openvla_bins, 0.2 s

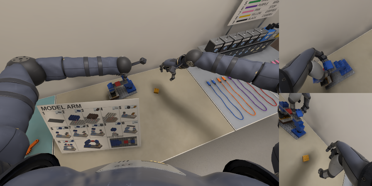R 162 -110 703, 0 54 84, -57 -69 44, 45, tips 14 5 122, 15 88 122, 6 44 74, -10 40 66, -21 39 60. L -95 -95 702, 0 54 84, 39 77 -50, 26, tips 15 -26 124, 23 -67 125, 7 -67 125, -10 -42 56, -22 -42 51. Base. Head 2 57. Camera 691, 0 -54 -84

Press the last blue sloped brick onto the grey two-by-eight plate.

128 128 128 128 128 128 119 128 128 128 128 128 128 128 128 128 128 128 128 128 128 128 129 134 136 128 125 123 30 128 128 128 128 128 128 128 128 128 128 128 128 128 128 128 128 128 128 128 128
